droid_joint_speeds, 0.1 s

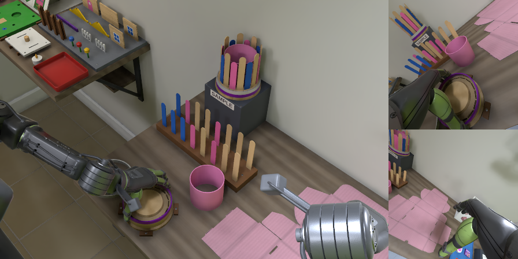R joints 91 66 -53 111 -101 98 -140, 452 -319 399, 0 0 -100, 100 0 0, 96, tips 15 -12 123, 21 106 124, 4 106 125, -13 107 122, -28 104 102. L joints 57 49 -89 121 20 -73 85, 434 153 42, 3 -3 -100, -100 -3 -3, 96, tips 16 23 117, 21 -117 119, 4 -117 120, -12 -112 119, -28 -106 101. Torso joints 427. Base. Camera 72 -393 1015, 48 49 -73, 71 -70 0

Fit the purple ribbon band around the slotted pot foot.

[0.00, 0.00, 0.00, 0.00, 0.00, 0.00, 0.00, 0.00, 0.000, 0.000, 0.000, 0.000, 0.000, 0.000, 0.000, 0.000, 0.000, 0.000, 0.000, 0.000, 0.000, 0.000, 0.000, -0.02, -0.01, -0.01, -0.03, -0.02, 0.02, 0.01, 0.00, 0.000, 0.000, 0.000, 0.000, 0.000, 0.000, 0.000, 0.000, 0.000, 0.000, 0.000, 0.000, 0.000, 0.000, 0.000, 0.000, 0.000, 0.000, 0.00]
